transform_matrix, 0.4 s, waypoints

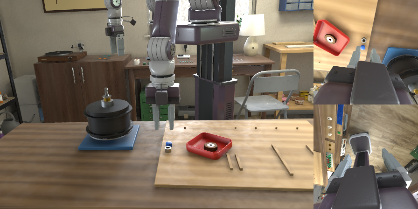R 317 -148 247, 0 0 -100, 0 -100 0, 94. L 385 440 97, -1 -1 -100, 82 -57 0, 33. Base. Camera 726 1093 412, -41 -85 -32, -89 45 -4
right matrix: 1.000 0.000 -0.001 0.317 0.000 -1.000 0.000 -0.148 -0.001 0.000 -1.000 0.247; gripper: 0.094
left matrix: 0.574 0.819 -0.009 0.385 0.819 -0.574 -0.010 0.440 -0.013 -0.002 -1.000 0.097; gripper: 0.033
base: 0.000 0.000 0.000

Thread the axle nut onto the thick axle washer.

left matrix: 0.418 0.909 -0.001 0.380 0.909 -0.418 -0.001 0.449 -0.002 -0.001 -1.000 0.033
